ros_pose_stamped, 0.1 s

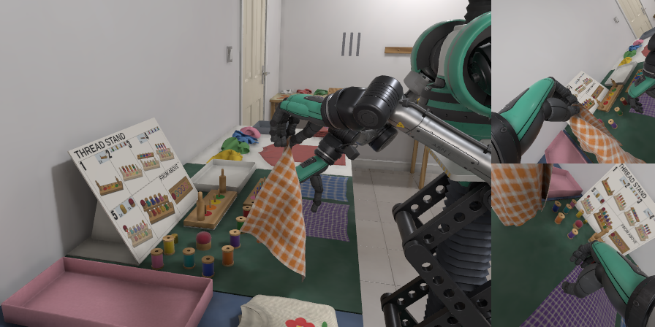R 388 82 90, -1 0 -100, 94 35 -1, 47, tips 15 16 124, 21 78 125, 4 78 125, -13 78 122, -28 80 109. L 405 282 316, 44 -37 -82, -63 52 -58, 0, tips 16 -43 125, 21 -53 126, 3 -47 126, -13 -47 122, -27 -49 109. Base. Camera 319 1011 496, 22 -93 -30, -97 -23 1
right_pose: {position: {x: 0.3880, y: 0.0819, z: 0.0897}, orientation: {x: -0.569, y: -0.822, z: 0.003, w: 0.004}}
right_gripper: {position: 0.0473}
right_thumb: {thumb_x: 0.0152, thumb_y: 0.0158, thumb_z: 0.1243}
right_index: {index_x: 0.0212, index_y: 0.0780, index_z: 0.1252}
right_middle: {middle_x: 0.0041, middle_y: 0.0781, middle_z: 0.1252}
right_ring: {ring_x: -0.0127, ring_y: 0.0779, ring_z: 0.1220}
right_little: {little_x: -0.0280, little_y: 0.0802, little_z: 0.1091}
left_pose: {position: {x: 0.4046, y: 0.2824, z: 0.3163}, orientation: {x: -0.405, y: 0.863, z: -0.274, w: 0.127}}
left_gripper: {position: 0.0000}
left_thumb: {thumb_x: 0.0156, thumb_y: -0.0430, thumb_z: 0.1246}
left_index: {index_x: 0.0214, index_y: -0.0532, index_z: 0.1259}
left_middle: {middle_x: 0.0034, middle_y: -0.0473, middle_z: 0.1256}
left_ring: {ring_x: -0.0130, ring_y: -0.0472, ring_z: 0.1221}
left_little: {little_x: -0.0272, little_y: -0.0487, little_z: 0.1087}
base: {forward: 0.0000, left: 0.0000, turn_left: 0.000}

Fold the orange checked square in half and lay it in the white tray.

right_pose: {position: {x: 0.3879, y: 0.0819, z: 0.0897}, orientation: {x: -0.569, y: -0.822, z: 0.003, w: 0.004}}
right_gripper: {position: 0.0471}
right_thumb: {thumb_x: 0.0152, thumb_y: 0.0159, thumb_z: 0.1243}
right_index: {index_x: 0.0212, index_y: 0.0778, index_z: 0.1251}
right_ring: {ring_x: -0.0126, ring_y: 0.0780, ring_z: 0.1221}
right_little: {little_x: -0.0279, little_y: 0.0803, little_z: 0.1090}
left_thumb: {thumb_x: 0.0166, thumb_y: -0.0608, thumb_z: 0.1174}
left_index: {index_x: 0.0202, index_y: -0.0427, index_z: 0.1218}
left_middle: {middle_x: 0.0048, middle_y: -0.0414, middle_z: 0.1224}
left_ring: {ring_x: -0.0130, ring_y: -0.0471, ring_z: 0.1221}
left_little: {little_x: -0.0271, little_y: -0.0488, little_z: 0.1087}
